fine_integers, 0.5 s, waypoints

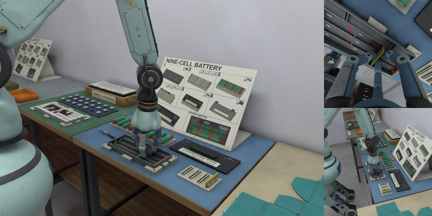R 332 -128 28, -2 6 -100, 8 -99 -6, 13, tips 0 -14 147, 12 7 146, -13 7 146. Base. Camera -168 -658 442, 69 63 -34, 68 -73 2
33221,-12835,2813,-30756,-1212,259,1282,0,-1438,14678,1249,694,14609,-1259,731,14641,0,0,0

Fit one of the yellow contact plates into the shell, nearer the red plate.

34520,-12853,5669,-31223,-1007,29,2343,0,-1938,14677,1718,988,14614,-1755,1032,14641,5,-2,0
